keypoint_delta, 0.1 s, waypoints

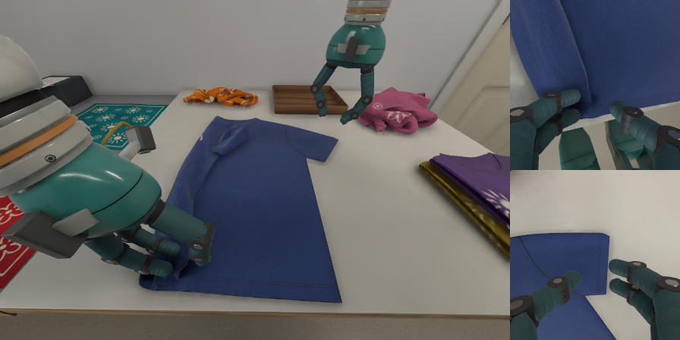R 171 167 371, 0 100 0, 87 0 -50, 29, tips 0 -24 146, 12 22 147, -12 23 147. L -83 213 89, 32 95 0, 94 -32 -10, 30, tips 0 24 146, 12 -24 147, -12 -23 147. Base. Head 0 42. Camera 1049, 0 67 74, 100 0 0

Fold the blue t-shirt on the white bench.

R502508502504500498496500502t500501500i500501500m500499500 L541467500475512501481500499t500499500i500502500m500501500 B500500500 E499500
